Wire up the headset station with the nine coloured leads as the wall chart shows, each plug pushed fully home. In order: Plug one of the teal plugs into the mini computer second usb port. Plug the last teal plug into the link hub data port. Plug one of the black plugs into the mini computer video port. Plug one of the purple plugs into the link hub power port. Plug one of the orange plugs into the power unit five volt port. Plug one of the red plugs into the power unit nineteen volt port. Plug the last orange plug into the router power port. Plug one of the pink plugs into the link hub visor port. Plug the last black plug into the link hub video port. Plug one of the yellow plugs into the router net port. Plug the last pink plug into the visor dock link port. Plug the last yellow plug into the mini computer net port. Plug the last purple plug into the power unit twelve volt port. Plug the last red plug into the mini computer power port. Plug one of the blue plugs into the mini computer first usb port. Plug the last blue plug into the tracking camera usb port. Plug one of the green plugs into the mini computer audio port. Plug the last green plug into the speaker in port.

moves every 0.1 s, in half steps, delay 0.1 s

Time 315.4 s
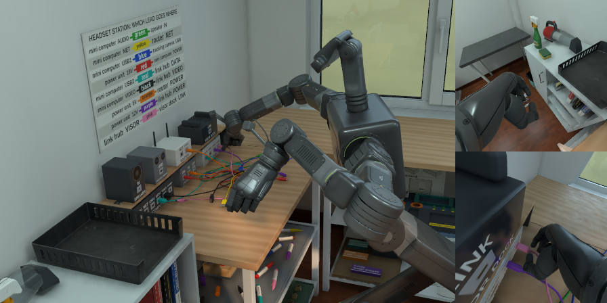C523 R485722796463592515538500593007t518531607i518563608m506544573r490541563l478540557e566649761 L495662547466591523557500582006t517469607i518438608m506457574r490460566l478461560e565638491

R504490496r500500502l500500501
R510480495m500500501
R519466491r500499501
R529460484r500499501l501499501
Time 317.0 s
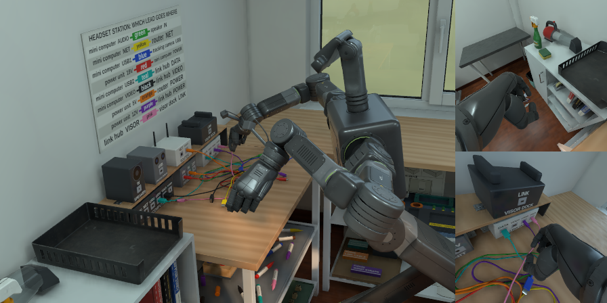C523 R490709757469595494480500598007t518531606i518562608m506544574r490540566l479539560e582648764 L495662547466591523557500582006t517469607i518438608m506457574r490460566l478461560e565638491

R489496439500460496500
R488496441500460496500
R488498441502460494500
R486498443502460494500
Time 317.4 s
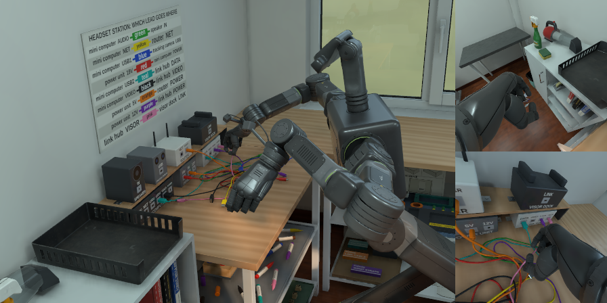C523 R488709746474596488457500590007t518531606i518562608m506544574r490540566l479539560e581648764 L495662547466591523557500582006t517469607i518438608m506457574r490460566l478461560e565638491

R486498441502460496500e484490499 Le502500500
R484498441502460496500
R487498439504460496500
R487502439504460496500
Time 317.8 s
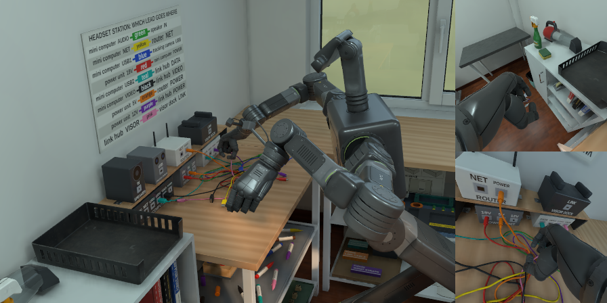C523 R485709733482597483432500573007t518531606i518562608m506544574r490540566l479539560e577647763 L495662547466591523557500582006t517469607i518438608m506457574r490460566l478461560e566638491

R485500435504460496500
R483502433504460496500e464488495
R481502428504460498500e460484493
R479504426504460498500
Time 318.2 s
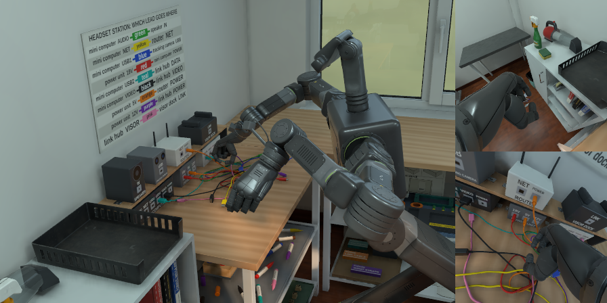C523 R483710720490598483414500552007t518531606i518562608m506544574r490540566l479539560e570645762 L495662547466591523557500582006t517469607i518438608m506457574r490460566l478461560e565638491

R478506416504460498500
R477510410504462498500
R475514408502472498500
R476520414502482500500
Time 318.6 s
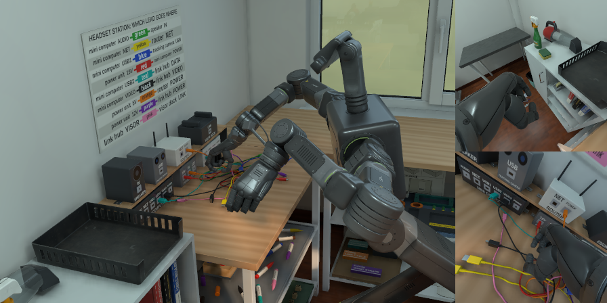C523 R478712703495599484404500527007t518531606i518562608m506544574r490540566l479539560e557643757 L495662547466591523557500582006t517469607i518438608m506457574r490460566l478461560e565638491

R483524435e436498469
R489526455500498500500
R496518478
hold
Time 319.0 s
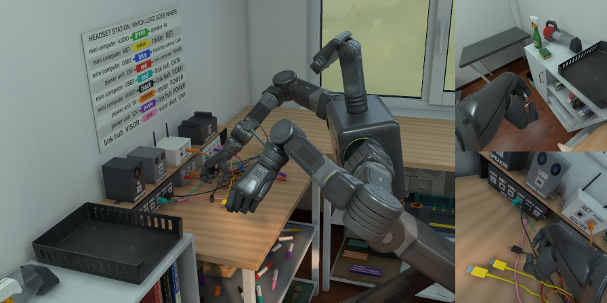C523 R475717691497599484402500522007t518531606i518562608m506544574r490540566l479539560e546643752 L495662547466591523557500582006t517469607i518438608m506457574r490460566l478461560e565638491

R500500500
hold
hold
hold
R498506494t500496500i500504500
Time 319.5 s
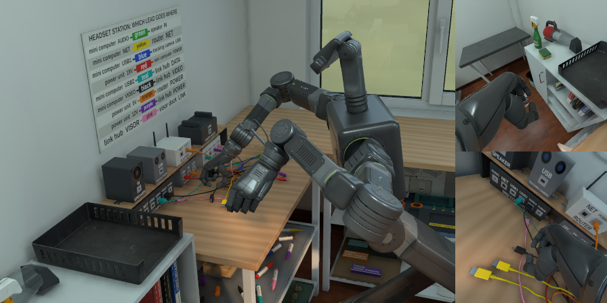C523 R475717690497599484402500522007t518531606i518562608m506544574r490540566l479539560e546643752 L495662547466591523557500582006t517469607i518438608m506457574r490460566l478461560e565638491

R493514485500498500500
R489524481500496502500
R487530481498494502500t500499501
R491528485
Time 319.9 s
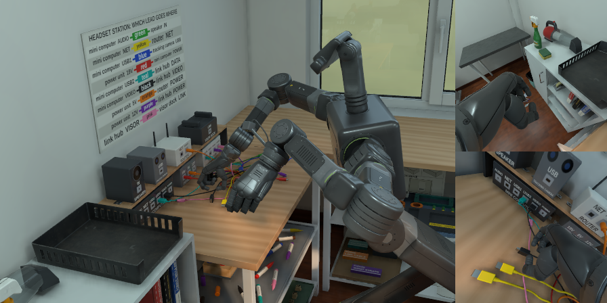C523 R473722687497599483402500520012t518528606i518566608m506544574r490540566l479539560e542645750 L495662547466591523557500582006t517469607i518438608m506457574r490460566l478461560e565638491

R497520492500498500500
R500518496
R502518500
R500516502
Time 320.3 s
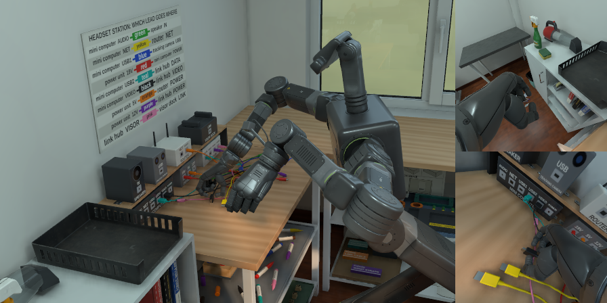C523 R472726686497599483402500519012t518528607i518566608m506544574r490540566l479539560e540647749 L495662547466591523557500582006t517469607i518438608m506457574r490460566l478461560e565638491

R502510502
R502504500
R502500500
hold
Rt500505500i500495500
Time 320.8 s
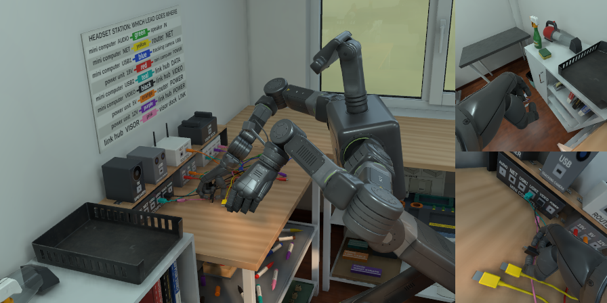C523 R472728686497599483402500519012t518528607i518566608m506544574r490540566l479539560e540648748 L495662547466591523557500582006t517469607i518438608m506457574r490460566l478461560e565638491

hold
Ri500495500
Ri501495500
Rt500501500i501495500
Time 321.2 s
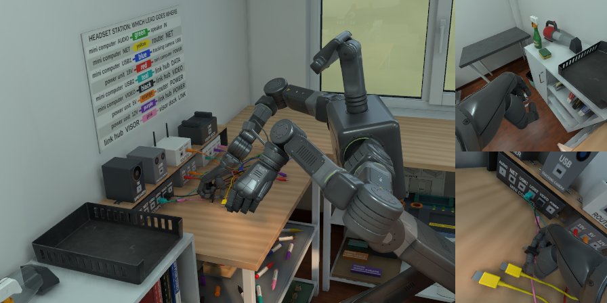C523 R472728686497599483402500519005t518533607i518561608m506544574r490540566l479539560e540648748 L495662547466591523557500582006t517469607i518438608m506457574r490460566l478461560e565638491

Rt500502500i501495500
Rt500503500i499500500
Rt500500499i500498499
Rt501504497i501494497m500500498r500500498l500501498
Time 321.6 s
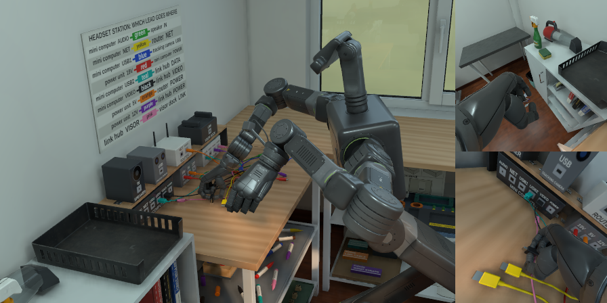C523 R472728686497599483402500519002t518534607i518559608m506544574r490540566l479539560e540648748 L495662547466591523557500582006t517469607i518438608m506457574r490460566l478461560e565638491

Rt501508495i502490495m500500497r500500497l500500497
Rt501510494i502490494m500500497l501500497
Rt501511495i502489494m500500497r500500497l501500497
Rm500500497r500500497
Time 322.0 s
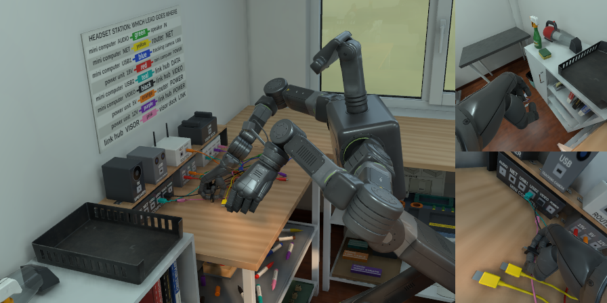C523 R472728686497599483402500519001t518534606i519557608m506544571r490540563l479539557e540648748 L495662547466591523557500582006t517469607i518438608m506457574r490460566l478461560e565638491

Rm500500497l500500498
Rm500500497r500500497l500500498
hold
Rt501514492i501486491m500500497r500501497l500501498
R500494498t503523485i503478484
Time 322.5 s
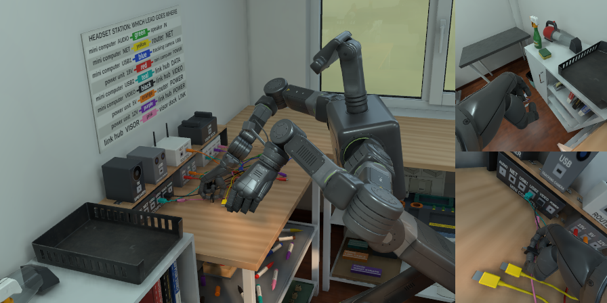C523 R472728686497599483402500519001t518534606i520556608m506544566r490540559l479539554e540648748 L495662547466591523557500582006t517469607i518438608m506457574r490460566l478461560e565638491

R499490492t504529479i505474477m500501498
R498490480m500501498r499501499l500501499
R496494468t505530477i507472476
R493498457t504530477r500501499l500501499
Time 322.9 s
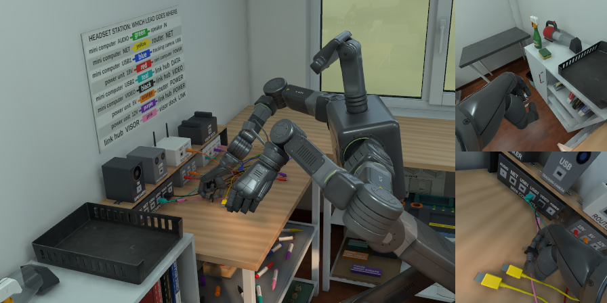C523 R472727683497599483402500519001t518535607i519557608m506545564r490541557l478541552e538648747 L495662547466591523557500582006t517469607i518438608m506457574r490460566l478461560e565638491

R491502455i507472475r500501499e464502469
R493506463e470500474
R498508476t502522485i505478484
Rt500507496i501492496
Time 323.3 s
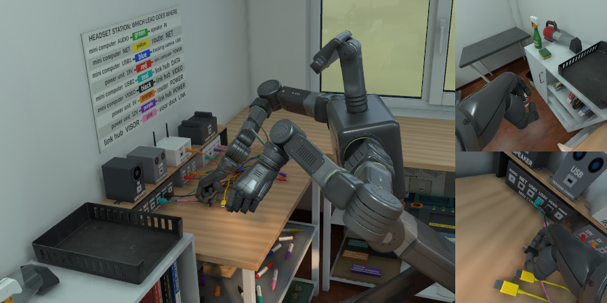C523 R470727676497599483402500519001t518535607i518557609m506545563r490542557l478541551e533648742 L495662547466591523557500582006t517469607i518438608m506457574r490460566l478461560e565638491

R502502494t500499500i500501500
Rt500499500r500499500
Rt500498500i500503500
Rt501497500i500503500
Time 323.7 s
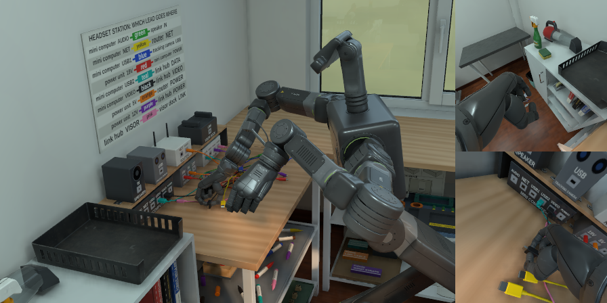C523 R470728674497599483402500519003t518534607i518558609m506545563r490542557l478541551e532649741 L495662547466591523557500582006t517469607i518438608m506457574r490460566l478461560e565638491

Rt500494500i499507499m500499502r500500502l500499501
Rt499490500i498510499m500499506r500499502l500499504
R502498502i499508499m500498507r500499506l500499503
Rm500499507r500499504l501499505
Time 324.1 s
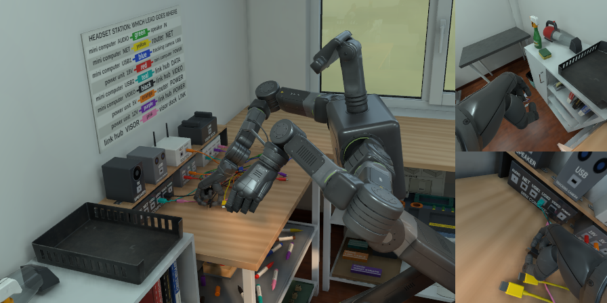C523 R470728674497599483402500519014t518526607i517567608m506544567r490541559l478540554e532649741 L495662547466591523557500582006t517469607i518438608m506457574r490460566l478461560e565638491

Rt499499499i500501500m500500505l501499504
Rt500501499m500501504r500500502l501499504
R500498502r500500502l500500502
R494494504t500501500m500500502r500500502l500500502
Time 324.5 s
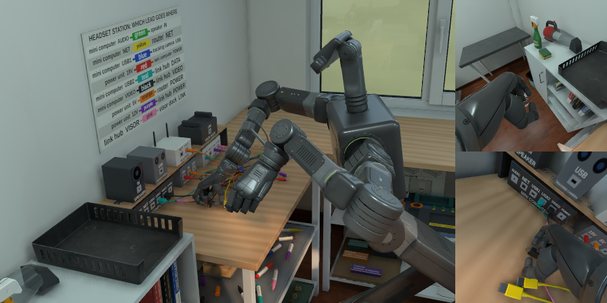C523 R470728674497599483402500519018t517524606i517569608m506543573r490540563l479539558e532649741 L495662547466591523557500582006t517469607i518438608m506457574r490460566l478461560e565638491

R486492503t500501500m500500502r500500502
R482492505m500500502r500500502
R482496505m500500501
R481496507m500500499
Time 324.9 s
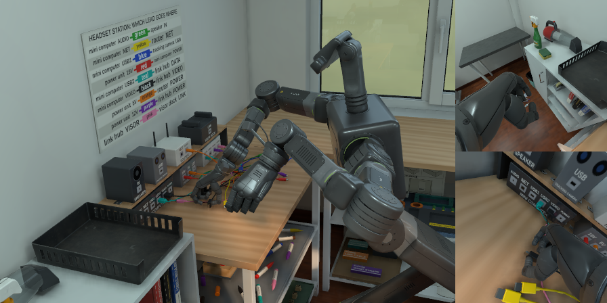C523 R467727675497599483402500519017t517525606i517569608m506543575r490540565l479539560e531648740 L495662547466591523557500582006t517469607i518438608m506457574r490460566l478461560e565638491

R484494505m500500499
R489490507
R499484510t500503500i500497500
R508478521t500505500i500495500
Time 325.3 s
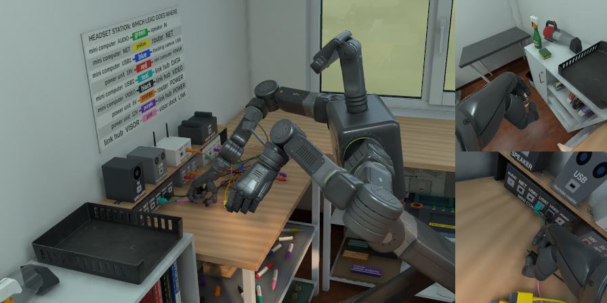C523 R464727676497599483402500519016t517525606i517569608m506544574r490540566l479539560e531648740 L495662547466591523557500582006t517469607i518438608m506457574r490460566l478461560e565638491

R516474527
R516476527i500496500
R512482521i500497500
R507488511t500501500
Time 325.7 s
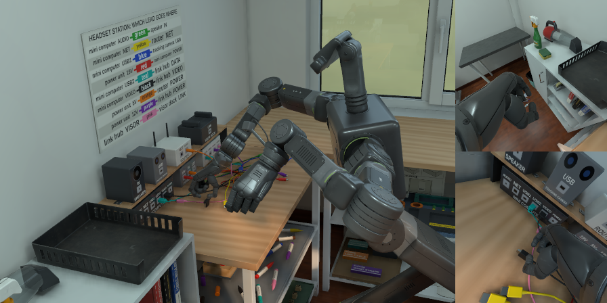C523 R466722681497599483402500519009t517530606i518564608m506543574r490540566l479539560e536645745 L495662547466591523557500582006t517469607i518438608m506457574r490460566l478461560e565638491

R504496504t500500499i500497499
Rt501506497i502492496m500500498r500500498l500500498
Rt500501500i500498499m499500500r500501500l500500499
Rt500500501i500502501m500500501r500500501l501500500
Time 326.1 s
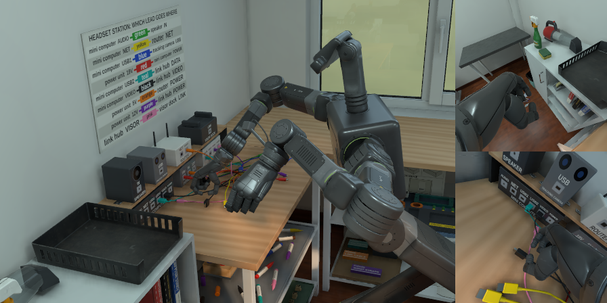C523 R467721682497599483402500519006t517531605i518560607m506543574r490540565l479539560e536645745 L495662547466591523557500582006t517469607i518438608m506457574r490460566l478461560e565638491

Rl500500501
hold
R502500494500506500500t500496500i499505500
R505502484500514500500i499504500
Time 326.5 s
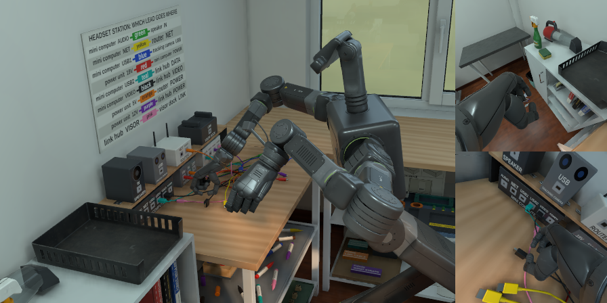C523 R467721682497599483402500519006t517532606i518562608m506543575r490540566l479539560e536645745 L495662547466591523557500582006t517469607i518438608m506457574r490460566l478461560e565638491

R508506479500518500500
R505510482500516502500
R505516490500510502500
R502520496
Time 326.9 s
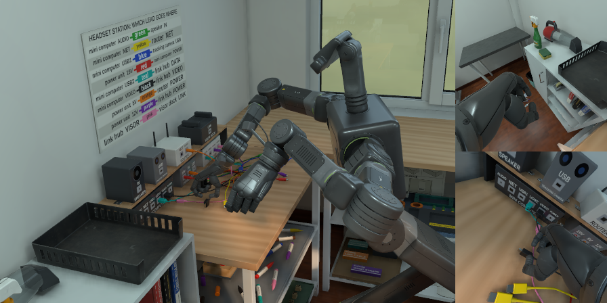C523 R467723678495599484404500529011t517528606i517566608m506543575r490540566l478539560e533646742 L495662547466591523557500582006t517469607i518438608m506457574r490460566l478461560e565638491

R502520500
R502516500
R502510502
hold
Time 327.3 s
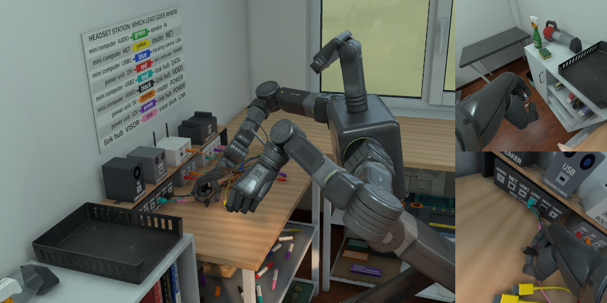C523 R468727678494599484405500531012t517528606i517566608m506543575r490540566l478539560e532649741 L495662547466591523557500582006t517469607i518438608m506457574r490460566l478461560e565638491

hold
Ri500499500
Rt500504500i501495500
hold
Ri501495500
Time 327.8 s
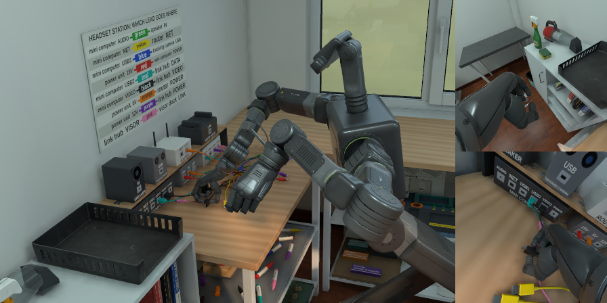C523 R467728678494599484405499530007t517530606i518562608m506543575r490540566l478539560e532649741 L495662547466591523557500582006t517469607i518438608m506457574r490460566l478461560e565638491

Rt500503500i500495500
Ri500495500
Rt500502500i500495500
Rt500500501i500499499
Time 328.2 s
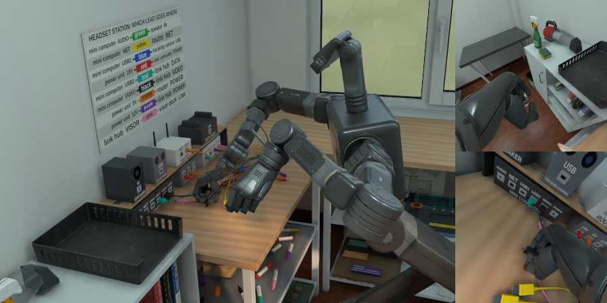C523 R467728678494599484405499530002t517533606i518558608m506543575r490540566l478539560e532649741 L495662547466591523557500582006t517469607i518438608m506457574r490460566l478461560e565638491

Rt501502498i501496497m500500499r500500499l501500499
Rt501507496i502493495m500500497r500500497l501500497
Rt501510495i502490495
Rm500500497r500500497
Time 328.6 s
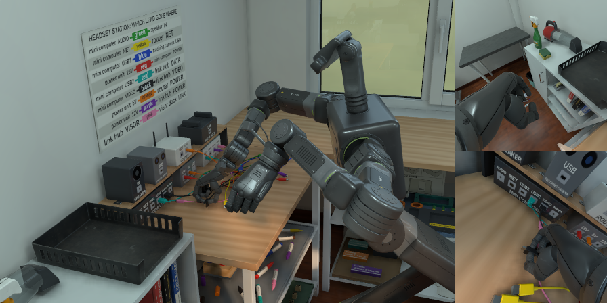C523 R467728678494599484405499530001t518534605i519557607m506543573r490540565l479539558e532649741 L495662547466591523557500582006t517469607i518438608m506457574r490460566l478461560e565638491

Rt501510496i502489495m500500497r500500497l501500498
Rt501510495i502489494m500500497r500500497l501500498
Rm500500497r500500497l500500498
Rt501511495m500500497r500500497l500500498
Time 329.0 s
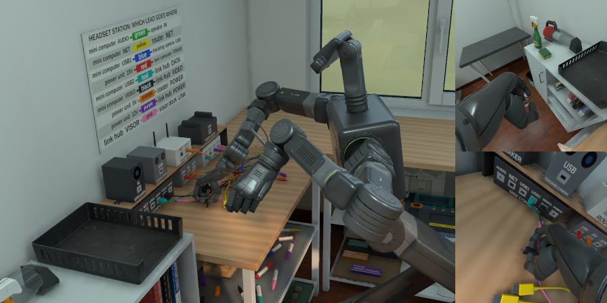C523 R467728678494599484405499530001t518534606i522556608m506543569r490540561l479539555e532649741 L495662547466591523557500582006t517469607i518438608m506457574r490460566l478461560e565638491

R502498500
R502496500498500498500t502516491i500485490m500500497r500501498l500501498
R500490498497500492500t504525483i503477482
R498486496495500486500t505529479i504474477m500501498e491478491
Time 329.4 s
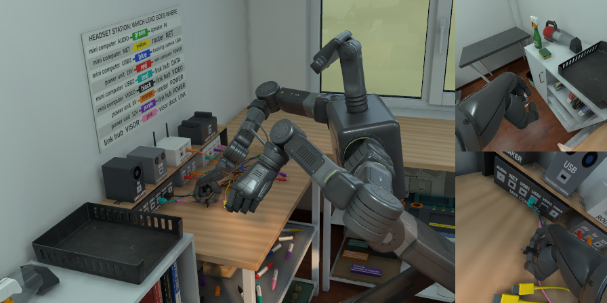C523 R468727678495598483405501530001t518534606i520556608m506544566r491540559l479540553e532649741 L495662547466591523557500582006t517469607i518438608m506457574r490460566l478461560e565638491

R497486490492500475500t505530478i506472476m500501498r499501499l500501499
R495490484490500469500t505530477
R492492479489500465500r500501498l500501499
R492496477487500463500i507471474r500501499l500501499
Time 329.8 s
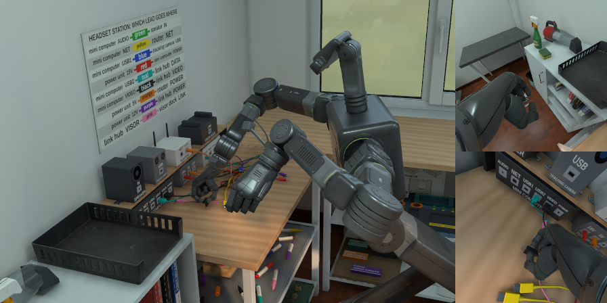C523 R467725675512597478406519530001t518535607i519557609m506545563r490541557l478541552e529645739 L495662547466591523557500582006t517469607i518438608m506457574r490460566l478461560e565639491

R494500479487500461500
R495502484487500463500
R497502488489500465500m500501499r500501499
R500504494490500467500
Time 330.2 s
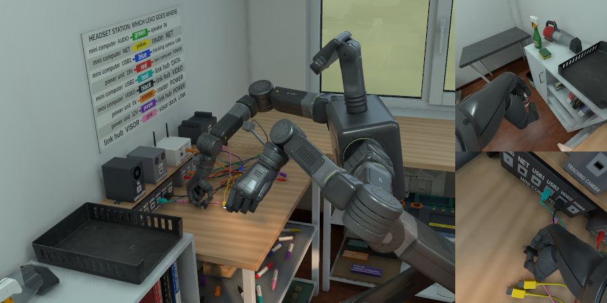C523 R466726671539587469416547527001t519535607i519557609m506545563r490542556l478542551e523646731 L495662547466591523557500582006t517469607i518438608m506457574r490460566l478461560e565638491

R502504496492500473500
R500502500493500481500t502519487i504480486
R496498502496500496500t500504498i501496498
R494498506501500508500t500499500i500501500
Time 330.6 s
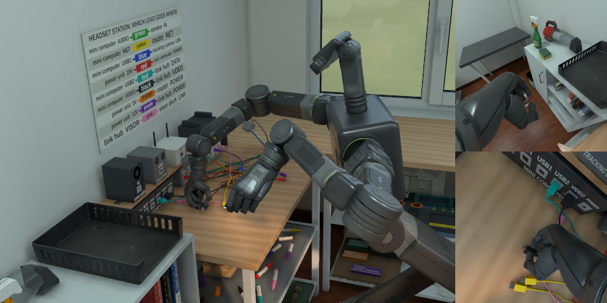C523 R466726670550579466423559524001t519535607i519557609m506546562r490543556l478542551e521649728 L495662547466591523557500582006t517469607i518438608m506457574r490460566l478461560e565639491

R492498505508502523500t500498500i500502500
R492498505512500531500t500498500i499502500
R492498505511500535500t500497500i499503500e511476513
R492498505511500537500t500493501i499507499m500499504r500499502l500499502
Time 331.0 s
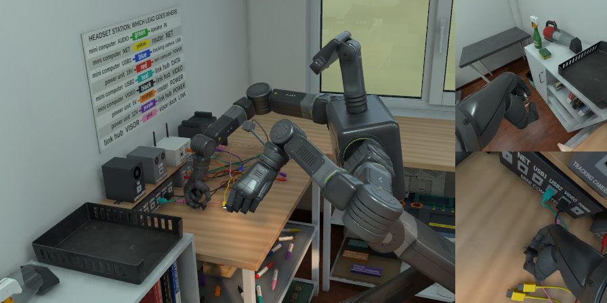C523 R464726671535589471414543528005t519533607i518560609m506546562r490543556l478542551e523646731 L495662547466591523557500582006t517469607i518438608m506457574r490460566l478461560e565638491

R492496505513500539500t499492501i499509499m500498507r500498506l500499503
R494494506513500539500t499494500m500498507r500499505l501497504
R495490508513500539500t499498499i500503499m500499507r500499503l501498505
R501486514511500537500t499505498i500497499m500500506r500499506l501499506
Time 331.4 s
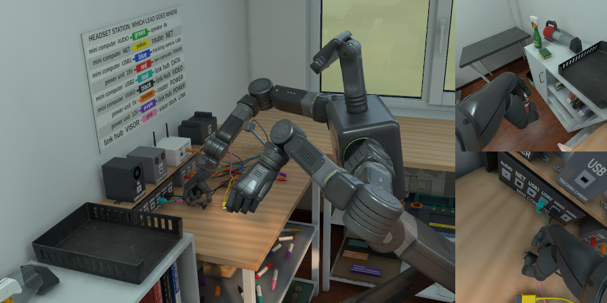C523 R461726672513597478407519530015t518525608i517568608m506543569r490541561l478540555e524644732 L495662547466591523557500582006t517469607i518438608m506457574r490460566l478461560e565638491

R506478523508500531500t500508497i501492497m500500503r500499504l500500503
R512474527506500521500t500501500i500499500m500500502r500500504l500500502
R514474527503500510500t500502500i500499500l500500501
R512482521t501509497i502490496m500500499r500500499l500500499
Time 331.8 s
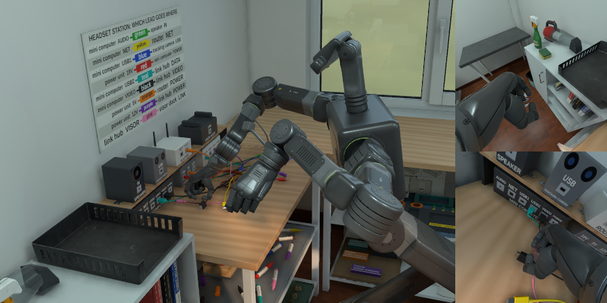C523 R462722677494598483405500531009t517529606i518565607m507543574r490540566l479539559e529643738 L495662547466591523557500582006t517469607i518438608m506457574r490460566l478461560e565638491

R509490513t500498500i500499500m500501500r499500500l500500501
Rt500500499i500498500
Rt500496502i499504503m500500501r500500501
Rt500500501
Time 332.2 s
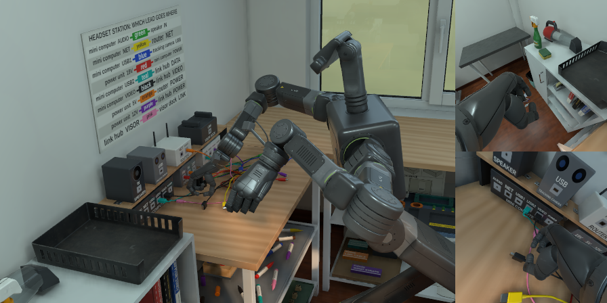C523 R463721679495598483405500531006t518531606i518562608m507544574r490540566l478539560e531643740 L495662547466591523557500582006t517469607i518438608m506457574r490460566l478461560e565638491

hold
Ri500501500
Rt500499500i500502500
R506500494t499493501i499507500
R513504485500498500500
R518510477502496500500
R518514475502496500500t500498500
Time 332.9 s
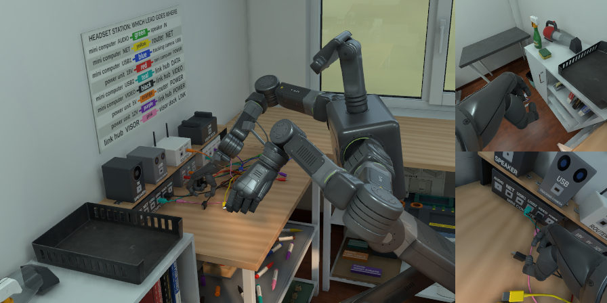C523 R464721677495598483405500530015t517525607i517568608m507543574r490540566l478539560e530643739 L495662547466591523557500582006t517469607i518438608m506457574r490460566l478461560e565638491

R516514479t500499499
R511514489
R506516494
R504522498
